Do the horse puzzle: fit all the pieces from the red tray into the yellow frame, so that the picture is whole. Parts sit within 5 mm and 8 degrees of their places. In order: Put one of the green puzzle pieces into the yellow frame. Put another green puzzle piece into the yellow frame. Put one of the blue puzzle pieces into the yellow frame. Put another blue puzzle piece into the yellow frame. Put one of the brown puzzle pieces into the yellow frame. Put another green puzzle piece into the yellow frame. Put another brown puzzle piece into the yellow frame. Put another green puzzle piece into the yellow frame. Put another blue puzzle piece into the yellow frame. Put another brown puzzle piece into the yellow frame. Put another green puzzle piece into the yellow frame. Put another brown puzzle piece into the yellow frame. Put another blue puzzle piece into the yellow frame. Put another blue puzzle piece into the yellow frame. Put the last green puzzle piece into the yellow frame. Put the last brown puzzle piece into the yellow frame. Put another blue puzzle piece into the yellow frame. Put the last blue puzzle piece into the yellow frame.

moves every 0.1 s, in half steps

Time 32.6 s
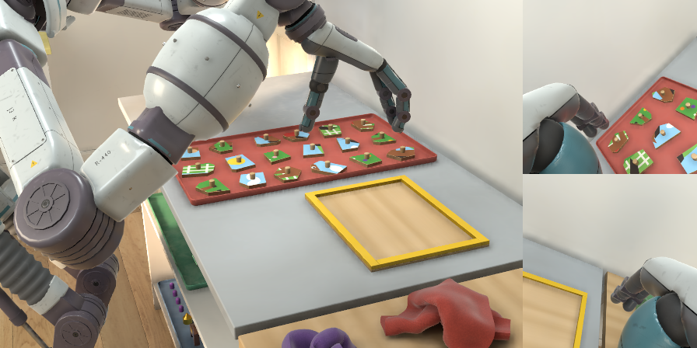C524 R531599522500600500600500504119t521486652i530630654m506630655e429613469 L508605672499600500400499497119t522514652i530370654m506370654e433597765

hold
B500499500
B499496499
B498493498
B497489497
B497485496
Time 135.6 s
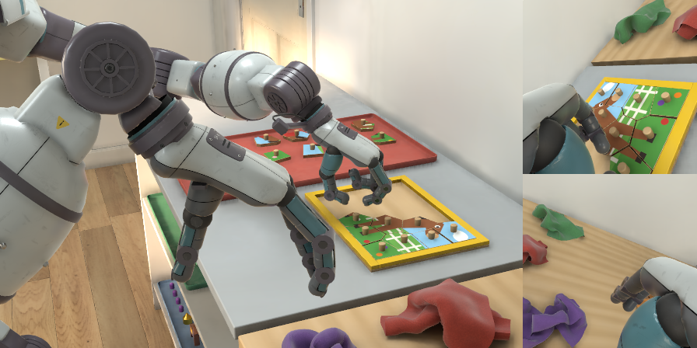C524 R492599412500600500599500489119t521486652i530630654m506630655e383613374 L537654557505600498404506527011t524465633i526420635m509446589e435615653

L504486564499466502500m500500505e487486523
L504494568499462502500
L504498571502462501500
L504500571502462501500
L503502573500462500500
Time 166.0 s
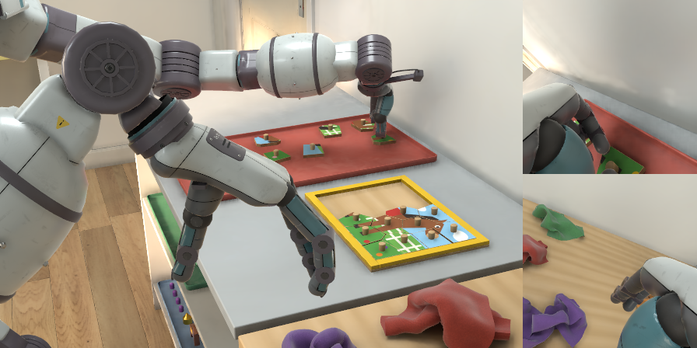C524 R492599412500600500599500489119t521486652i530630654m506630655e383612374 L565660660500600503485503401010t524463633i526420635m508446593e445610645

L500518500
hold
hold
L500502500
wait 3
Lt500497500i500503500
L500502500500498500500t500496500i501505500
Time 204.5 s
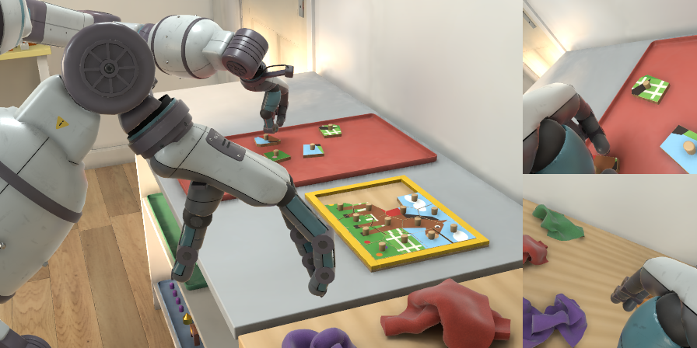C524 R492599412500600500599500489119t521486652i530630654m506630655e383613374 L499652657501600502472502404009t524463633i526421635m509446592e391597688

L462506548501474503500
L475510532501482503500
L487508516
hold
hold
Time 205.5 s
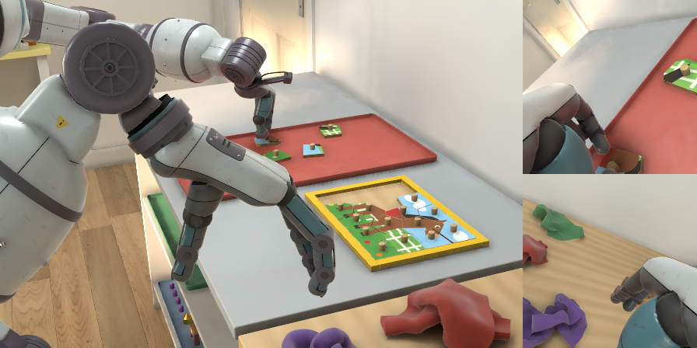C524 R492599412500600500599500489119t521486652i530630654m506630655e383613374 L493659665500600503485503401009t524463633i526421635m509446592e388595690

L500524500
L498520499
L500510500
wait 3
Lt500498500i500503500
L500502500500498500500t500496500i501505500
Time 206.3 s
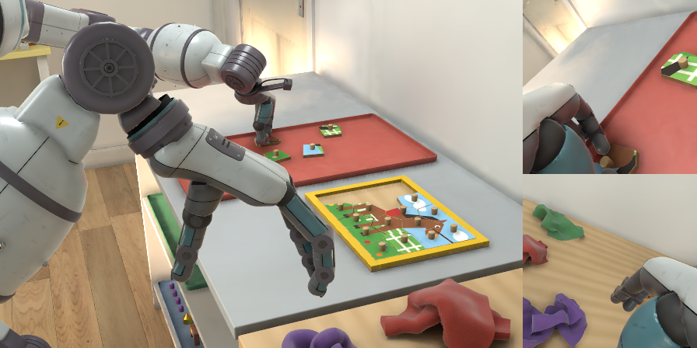C524 R492599412500600500599500489119t521486652i530630654m506630655e383613374 L493663664500600503485503401009t524463633i526421635m509446592e387597689

hold
Lt500497500i501504500
Lt500497500i500504500
Li500504500
Lt500497500i500504500
Lt500499499i500502499m500500499
Lt501495497i501504497m500500496
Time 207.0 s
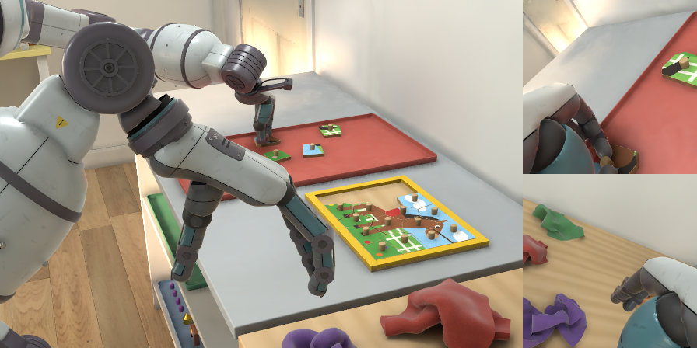C524 R492599412500600500599500489119t521486652i530630654m506630655e383613374 L493663664500600503486503401000t524458633i527429635m509446592e388597689

Lt501492496i501507496
L500494500m500500496
L500486500t501492497i501508497m500500496
L502474501t501492497m500500496
L502468501m500500496
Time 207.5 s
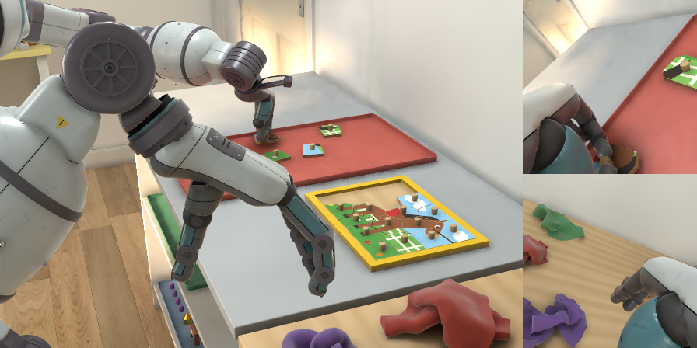C524 R492599412500600500599500489119t521486652i530630654m506630655e383613374 L493661664500600503486503401000t524457632i527430634m509446586e388596690

L503466495t501491497m500500496
L505470491
L504482493m500500496
hold
hold
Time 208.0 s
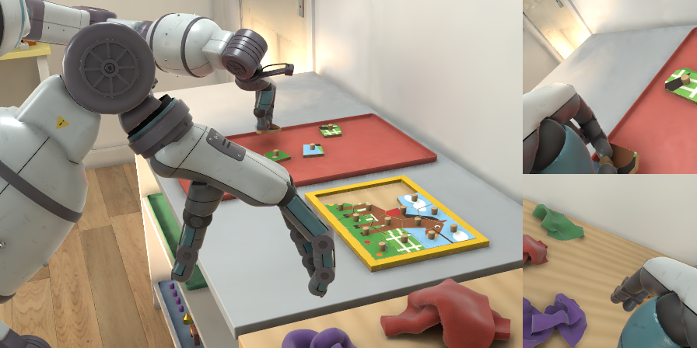C524 R492599412500600500599500489119t521486652i530630654m506630655e383613374 L494654663500600503486503401000t524457633i527430635m509445580e389595690

L500500500i502508496m500499498
L501498498500502500500
L508494490500510500500
L513492480500520500500
L519494469501530498500
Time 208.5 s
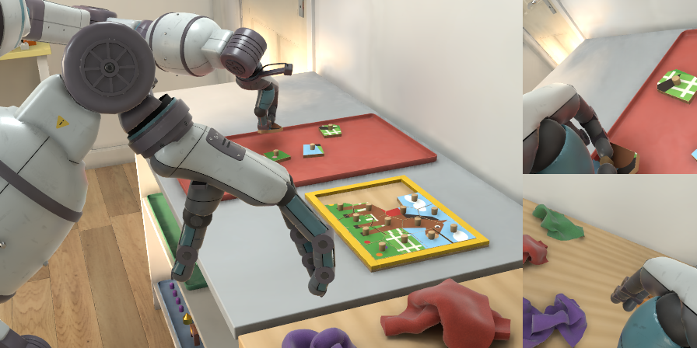C524 R492599412500600500599500489119t521486652i530630654m506630655e383613374 L495653661500600503479503402000t524456633i528430635m509444578e389595690

L523498462499536497500
L524500461499538497500
L526500462499538497500
L526500462499538497500
L527498460499538497500e501490503
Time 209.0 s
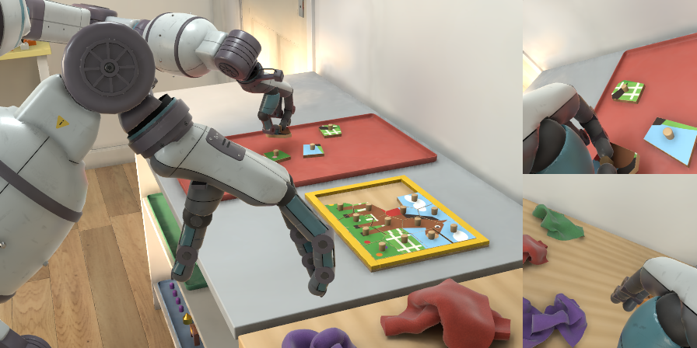C524 R492599412500600500599500489119t521486652i530630654m506630655e383613374 L502653651502600503447503415000t524456633i528430635m509444578e389594690

L527498460499538497500e500488504
L526500462499538497500
L526502462499538497500
L526500462499538497500
L526500462499538497500
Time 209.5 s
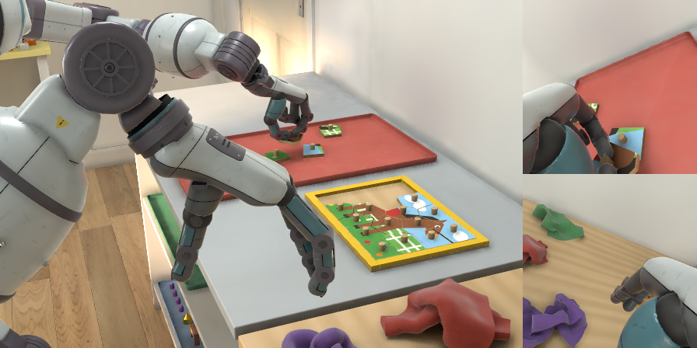C524 R492599412500600500599500489119t521486652i530630654m506630655e383613374 L508653641504600502423504436000t524456633i528430635m509444578e390593690

L526500462499538497500
L526500462499538497500
L526500462499538497500
L526500462499538497500
L526500462499538497500
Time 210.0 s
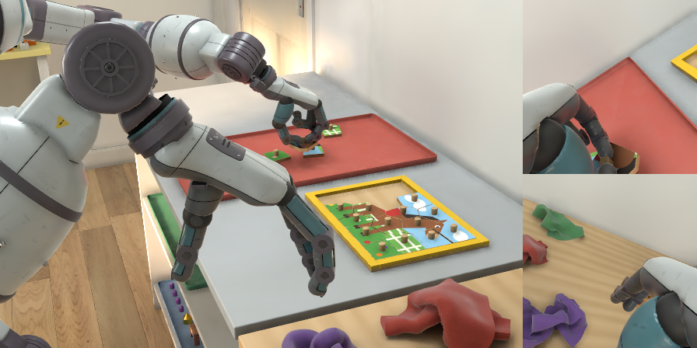C524 R492599412500600500599500489119t521486652i530630654m506630655e383613374 L516653630506600501405506470000t524456633i528430635m509444578e392595689

L526500462499538497500t503492497
L526500462499538497500
L526500462499538497500
L526502462499538497500
L526500462499538497500e521504491
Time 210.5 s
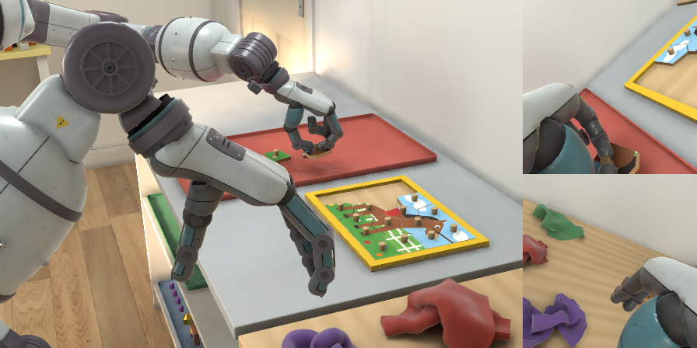C524 R492599412500600500599500489119t521486652i530630654m506630655e383613374 L523653619508600499400508506000t525457633i528430635m509444578e397598686

L526500462499538497500
L527500460499538497500
L526502462501538498500
L527498463502538496500
L526500462499538497500
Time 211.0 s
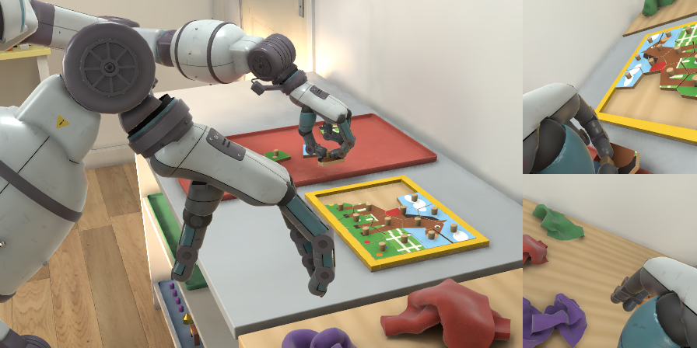C524 R492599412500600500599500489119t521486652i530630654m506630655e383612374 L529653609509600498408509537000t525457633i528430635m509444578e405601682

L526500462499538497500
L524500461501538498500
L526500462504538497500
L527500460502536496500
L527500460501536498500
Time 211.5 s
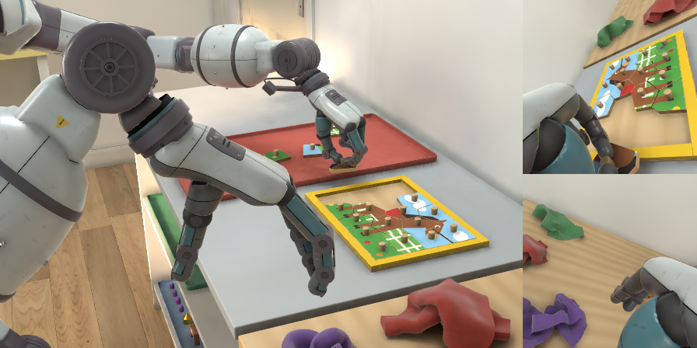C524 R492599412500600500599500489119t521486652i530630654m506630655e383612374 L537653598510599496429510570000t525457633i528430635m509444578e415606674

L526500462503538499500
L526500462503538499500
L526502462504536497500
L526500462504536497500
L524500461503538499500
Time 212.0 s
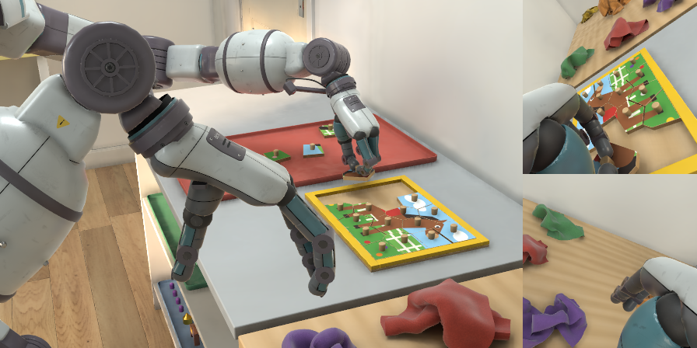C524 R492599412500600500599500489119t521486652i530630654m506630655e383612374 L544653587511599495458509590000t525457633i528430635m509444578e429610662

L525500459503538499500
L527500460504536497500
L526500462504536497500
L524502461505538498500
L524508461505536498500
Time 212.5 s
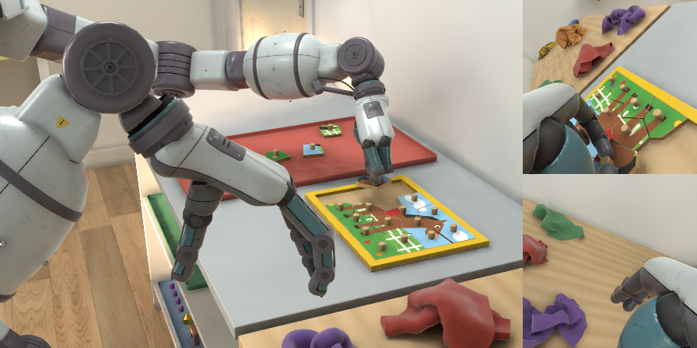C524 R492599412500600500599500489119t521486652i530630654m506630655e383612374 L550653576511599494493507599000t525457633i528430635m509444578e444610646

L525512463505534498500
L517520473503524499500
L511524483503514499500e522494473
L503518495503506499500
L500504500
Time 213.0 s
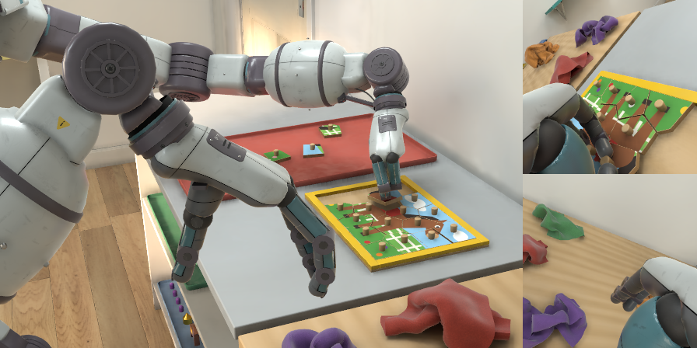C524 R492599412500600500599500489119t521486652i530630654m506630655e383613374 L555658570511599494512505599000t525457633i528430635m509444578e452609636

hold
L500500500
hold
L503504499501502498500
L503506499
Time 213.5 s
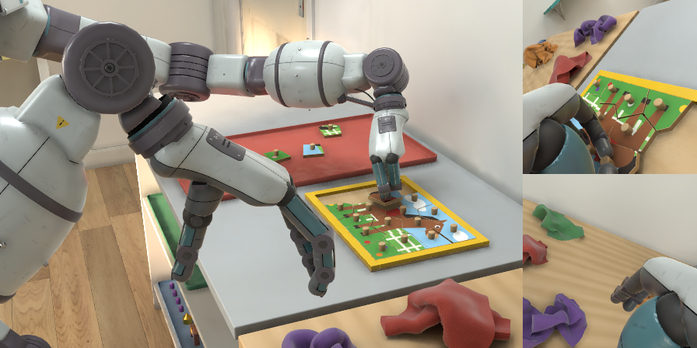C524 R492599412500600500599500489119t521486652i530630654m506630655e383613374 L555658570512599494513504599000t525457633i528430635m509444578e452609636

L502510501
L500512500502500501500
L500512500
L501508498
L497506496
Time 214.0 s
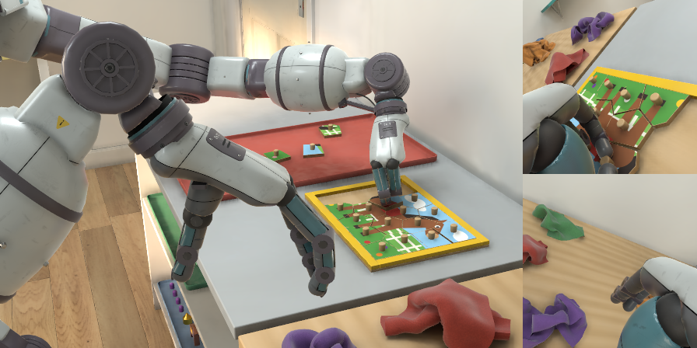C524 R492599412500600500599500489119t521486652i530630654m506630655e383613374 L555661570511599495513503599000t525457633i528430635m509444578e452610635

L496502495
L496502498500500504500
L501504498499500511500
L503506499499500513500
L503506499498500515500
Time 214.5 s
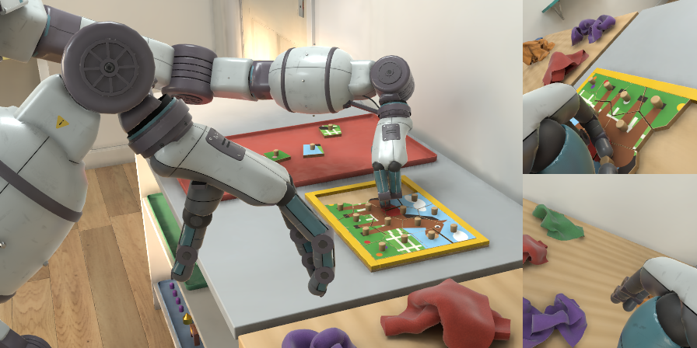C524 R492599412500600500599500489119t521486652i530630654m506630655e383613374 L554662570505600495513505599000t525457633i528430635m509444578e454609632

L504504497499500511500
L505504496502500505500
L501504498
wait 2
Lt501494498i500506497
Lt500498499i500502499
Lt500501500i501500500
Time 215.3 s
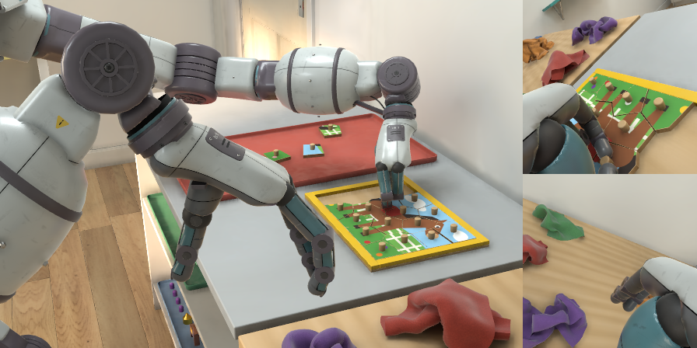C524 R492599412500600500599500489119t521486652i530630654m506630655e383613374 L555662569500600495513505599000t525457633i527430635m509444578e457608628

Li501499500
L500498500t500501500i500499500
L500492500t500501500i499499500
L502484501t500503500i499497500
L499474502t500506501i499492500m500501504
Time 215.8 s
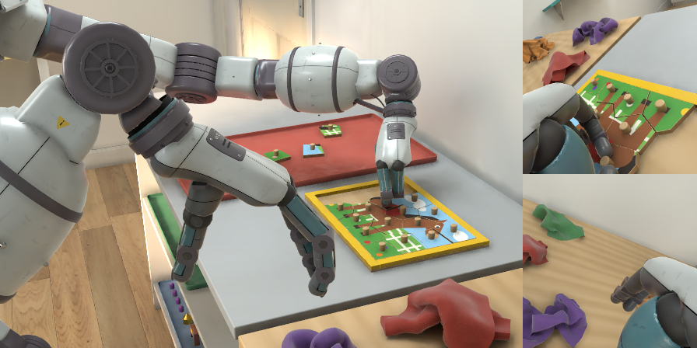C524 R492599412500600500599500489119t521486652i530630654m506630655e383613374 L555660569500600495513505599003t525459633i528427635m509444578e457608629

L491464511498502499500m500501507
L479460525500506500500t500503500i499496500m500499509
L460472551500510500500t499500500m500500508
L443486571500514500500m500500507e462496566
L433496584499518502500t500499500m500501505e453496572
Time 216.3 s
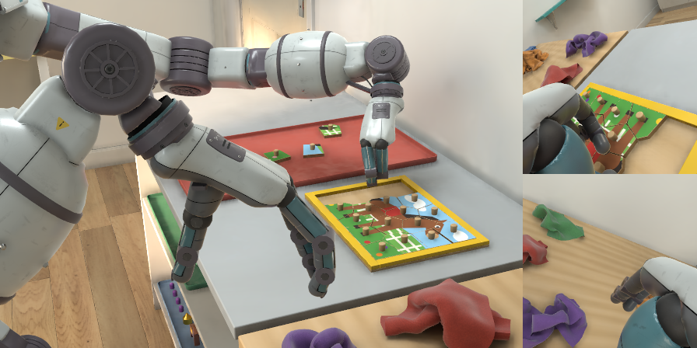C524 R492599412500600500599500489119t521486652i530630654m506630655e383613374 L548653577500600495518505598010t524464633i526421635m509445588e451606640

L431498588499518502500t500499500
L429502587501518503500
L429500587501520503500
L429502587501520503500
L429502587501518503500
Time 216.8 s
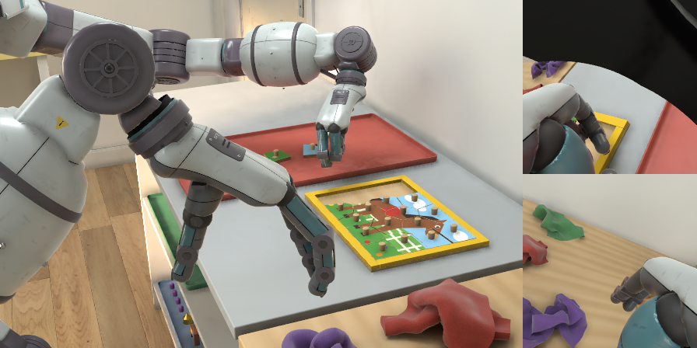C524 R492599412500600500599500489119t521486652i530630654m506630655e383613374 L528653602500600496536504593009t524463633i526421635m509446592e437605658

L429500587501518503500e447480560
L428500588501520503500m500500501e445474559
L430500589501520503500
L433502584501518503500
L439502574502516501500
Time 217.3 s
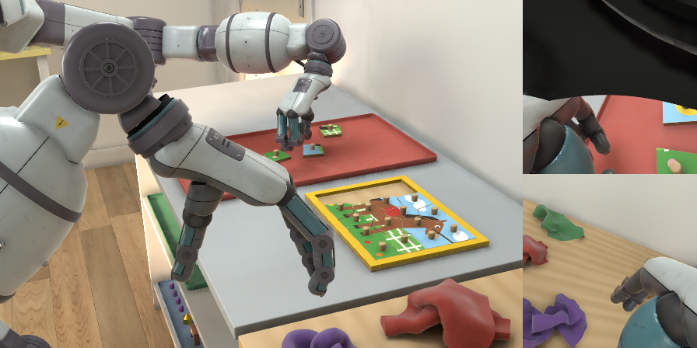C524 R492599412500600500599500489119t521486652i530630654m506630655e383613374 L511652624499600496550504586009t524463633i526421635m509446593e421599674

L448502565502514501500
L461506549501510503500
L473510533501506503500
L487506516501504503500
hold
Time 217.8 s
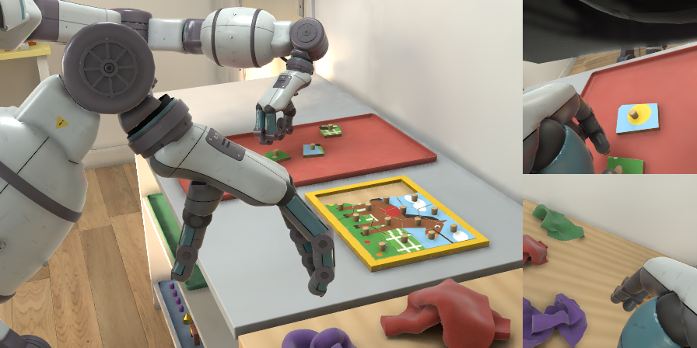C524 R492599412500600500599500489119t521486652i530630654m506630655e383613374 L500654637498600497558503581009t524463633i526421635m509446593e413595680

hold
hold
L500516500
L502530501
L502534501
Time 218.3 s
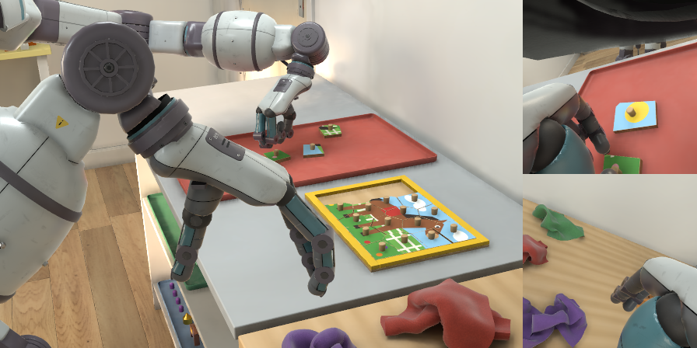C524 R492599412500600500599500489119t521486652i530630654m506630655e383613374 L500657637497600497559504581009t524463633i526421635m509446593e414597679

L502530501501500498500
L500524500
L498518499
L498510499
L500504500
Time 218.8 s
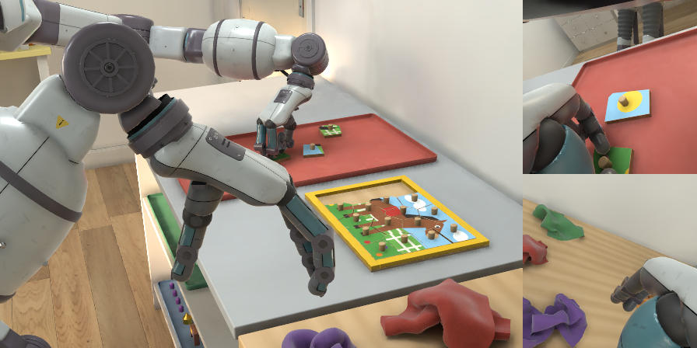C524 R492599412500600500599500489119t521486652i530630654m506630655e383613374 L500662637498600498559503581009t524463633i526421635m509446593e414599678

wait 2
Lt500499501i500501501
Lt500496500i500504500
hold
Lt500496500i500505500
Lt500497500i500504501
Li500504501
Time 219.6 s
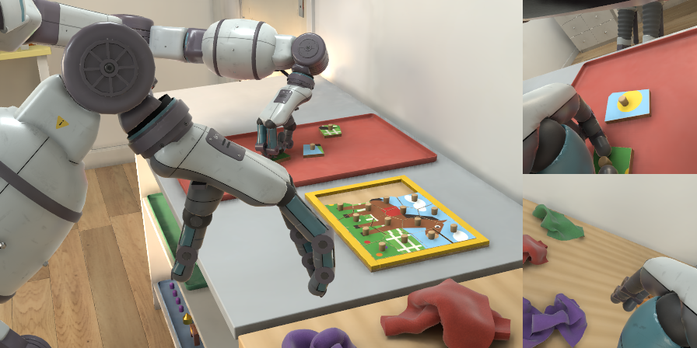C524 R492599412500600500599500489119t521486652i530630654m506630655e383613374 L500662637498600498559503581002t524458633i527426635m509446593e414599678

Lt500501500i500504501
Lt500502500i501505500
Lt500497499i500502499m500500499
Lt501492497i501504497m500501496
L502496501t501489495i501506496
L500488500m500500496e500488504
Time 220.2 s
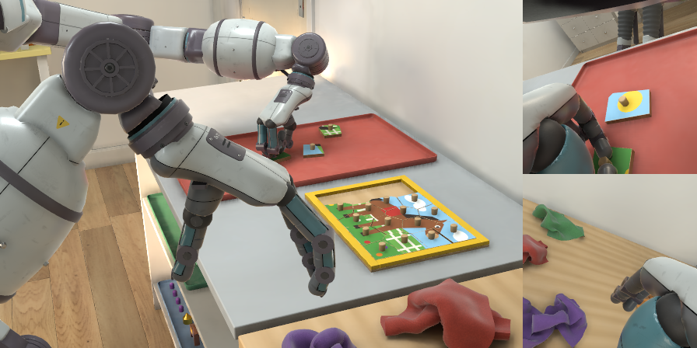C524 R492599412500600500599500489119t521486652i530630654m506630655e383613374 L500662637498600498559503581000t524457632i527430635m509447590e414599678

L500476500t501494498i501505498m500500496
L501468498t501497499i501503499m500500496
L503466495m500500496
L505468491m500500496
L503480495m500500496
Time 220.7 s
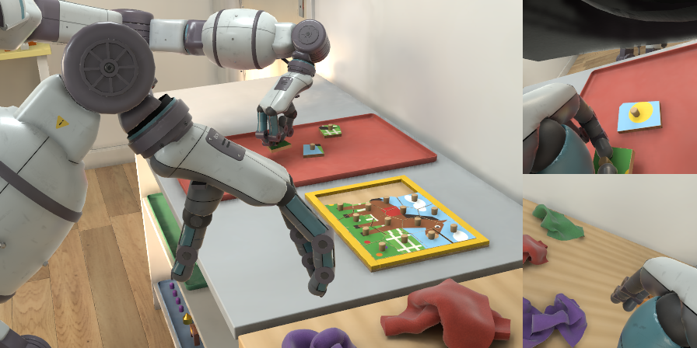C524 R492599412500600500599500489119t521486652i530630654m506630655e383613374 L501655636498600498559503581000t524457633i528429635m509446584e414596679

hold
L500500500m500499497
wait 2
Lm500499498
L502498496500494500500
L504496489498484499500
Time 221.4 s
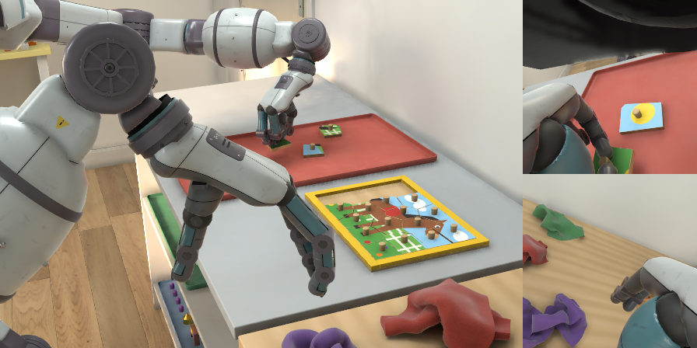C524 R492599412500600500599500489119t521486652i530630654m506630655e383613374 L501654636498600498557503582000t524457633i528429635m509444579e414596679

L507494483498476499500
L510496478497468501500t501496499i500504498
L511498476497464501500
L511498476498462499500
L511500476498462499500t501494498i501505498
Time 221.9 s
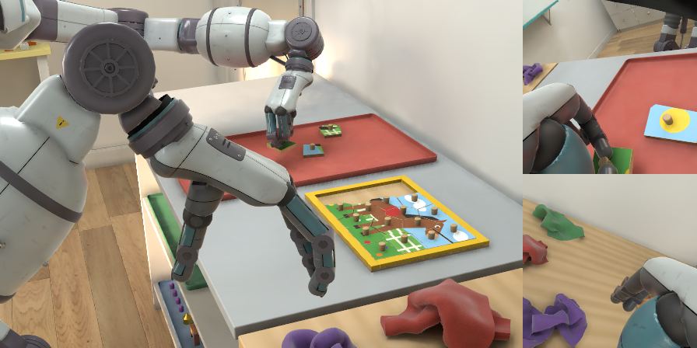C524 R492599412500600500599500489119t521486652i530630654m506630655e383613374 L503653630498600497531504595000t524457633i527429635m509444578e410595682

L513500477498462499500t501493497i501506497e478488515
L514500475496462498500t501492497i501507497e475486516
L512498475496462498500t501492496i501508496
L511498476496464498500t501491496
L511500476498464499500i502509495
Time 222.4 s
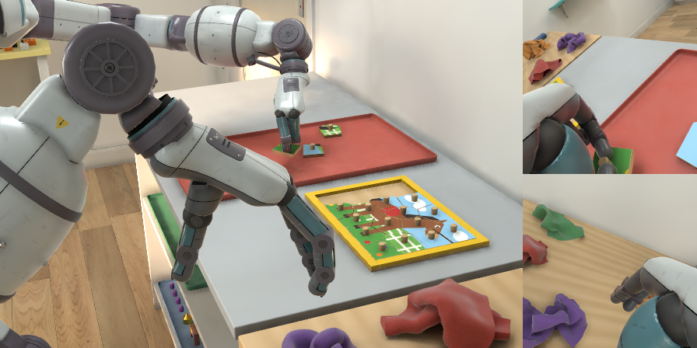C524 R492599412500600500599500489119t521486652i530630654m506630655e383613374 L507653623500600495497505600000t524456633i527430635m509444578e405593685

L511500476498462499500i502509496
L511500476496462498500
L512500475496462498500
L512500475498462499500
L511500476498464499500
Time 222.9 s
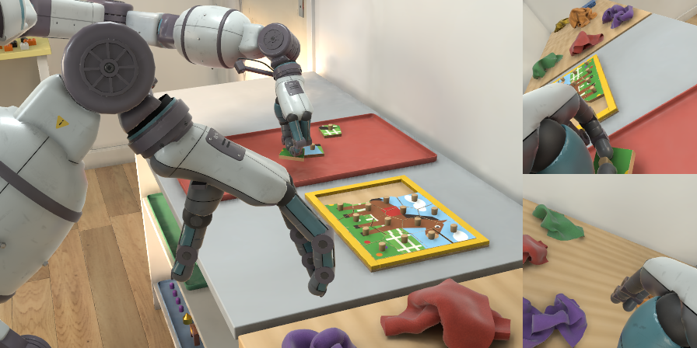C524 R492599412500600500599500489119t521486652i530630654m506630655e383613374 L510653616501600494462506592000t524456633i528430635m509444578e400590688

L511500476496464498500
L510500474498462499500
L510500474498462499500e494484506
L512500475498462499500
L512500475497464501500
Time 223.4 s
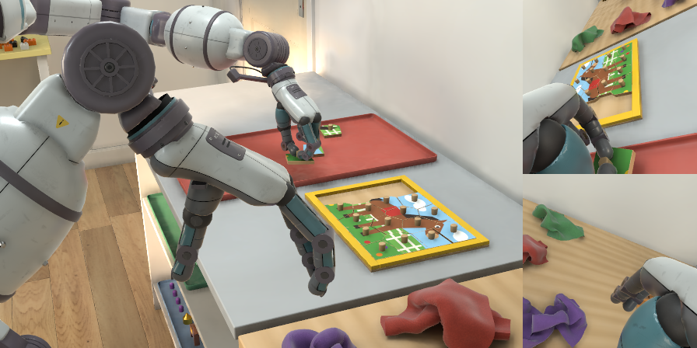C524 R492599412500600500599500489119t521486652i530630654m506630655e383612374 L513653609502600493433506574000t524456633i528430635m509444578e398587689

L512500475497464501500
L512500475498462499500
L512500475498462499500
L512500475498462499500
L512498475500464500500
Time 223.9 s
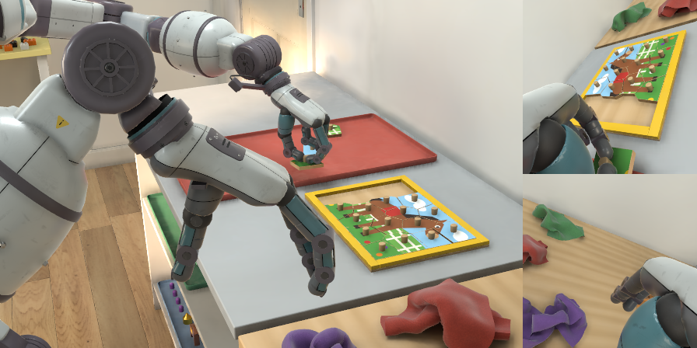C524 R492599412500600500599500489119t521486652i530630654m506630655e383612374 L516653603503600492411507546000t524456633i528430635m509444578e400591687

L510500474499464502500
L512500475499462502500
L512502475499462502500
L512500475499462502500
L510500474499464502500t503491497i501509495
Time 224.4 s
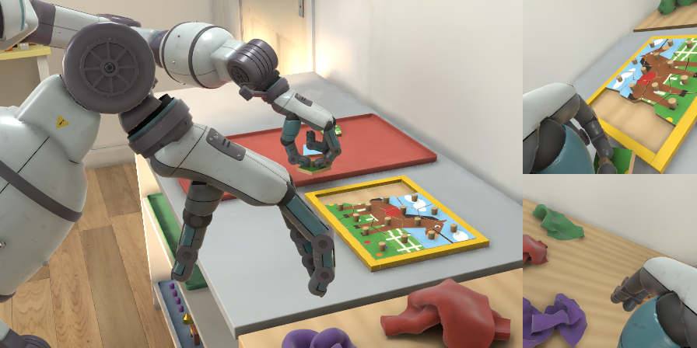C524 R492599412500600500599500489119t521486652i530630654m506630655e383612374 L519653596504600492401505516000t524456633i528430635m509444578e405601682

L510502474501464503500
L512502475501462503500e536540463
L512502475501462503500
L512500475501464503500
L511502472501464503500
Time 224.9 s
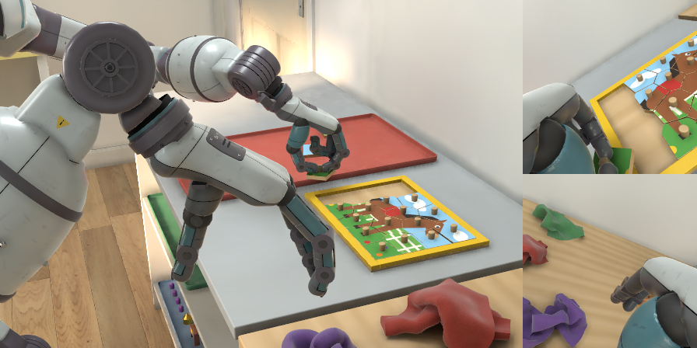C524 R492599412500600500599500489119t521486652i530630654m506630655e383612374 L522653589504600491402502478000t525456633i527430635m509444578e414612672

L513502473501462503500
L512504475500462504500
L512504475500464504500
L510506474500464504500
L510512474500464504500e541528443
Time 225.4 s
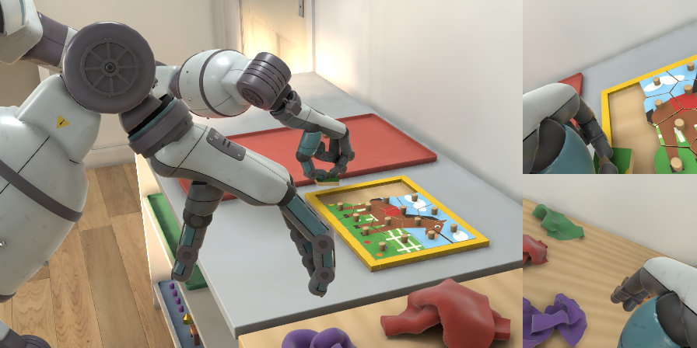C524 R492599412500600500599500489119t521486652i530630654m506630655e383612374 L526653582505599491416499446000t525456633i527430635m509444578e424622657

L508520477501470503500
L507526483503478504500
L503522490501488503500t501493497i501508496
L502512496t501494498i501507497
Lt501497499i501504498
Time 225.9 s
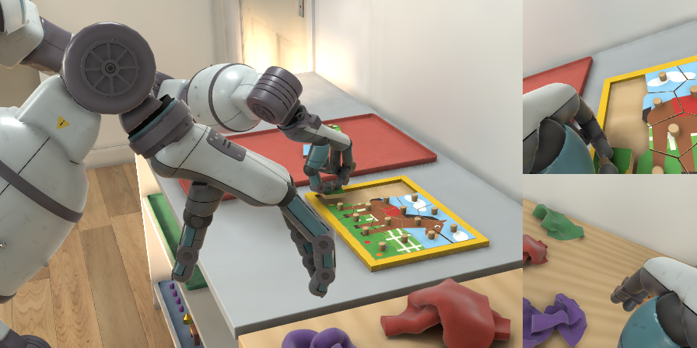C524 R492599412500600500599500489119t521486652i530630654m506630655e383613374 L527658578504600491426497432000t525456633i527430635m509444578e428627649

L499500502502500501500
hold
hold
L501502498498504499500
L503504499498508499500
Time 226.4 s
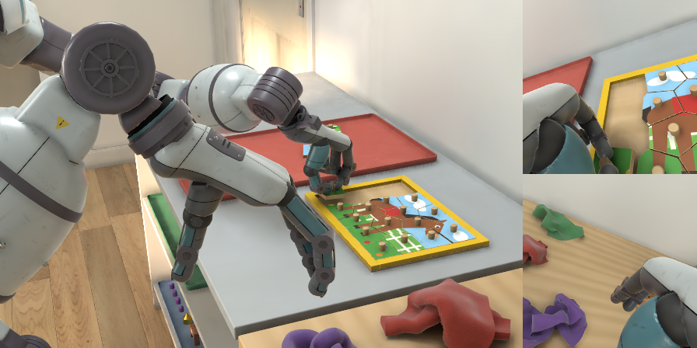C524 R492599412500600500599500489119t521486652i530630654m506630655e383613374 L527658578504600492426497433000t525457633i527430635m509444578e428627649

L502508501497506501500
L499510502
L500510500
L500508500
L497504501
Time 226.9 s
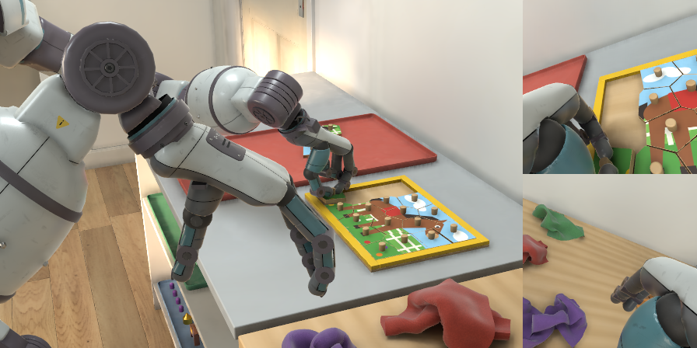C524 R492599412500600500599500489119t521486652i530630654m506630655e383613374 L527661579503599490424496435000t525457633i527430635m509444578e427627650

L494502503
L495502502505502498500
L496506498512502500500
L499508497515500502500
L501506498515498502500
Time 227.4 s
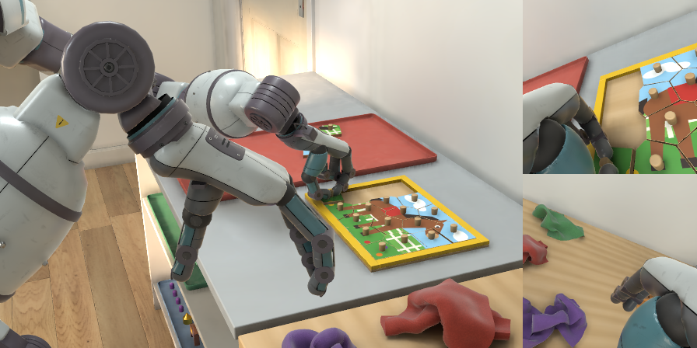C524 R492599412500600500599500489119t521486652i530630654m506630655e383613374 L526662579503600497423501436000t525457633i527430635m509444578e428627649

L501504498511500501500
L499504497506500501500
hold
Lt500496499
Lt500495498i500505497
Lt501494498i501506497
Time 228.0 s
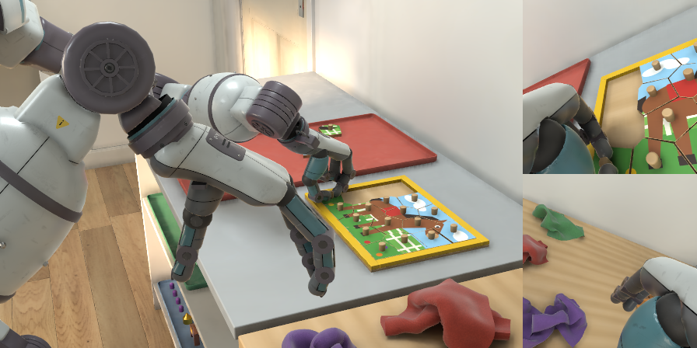C524 R492599412500600500599500489119t521486652i530630654m506630655e383613374 L526662579503600503424504436001t525458633i527429635m509444578e430627647

Lt501495498i501505497
Lt500498500i500502500
Lt500501500i500499500
hold
Lt500502500i500499500
L499498502i500499500
L499492502t501504500i500497500
L500482500t500507500i499492500m500501504e507490504
L502472501t500505500m500501507e509486505
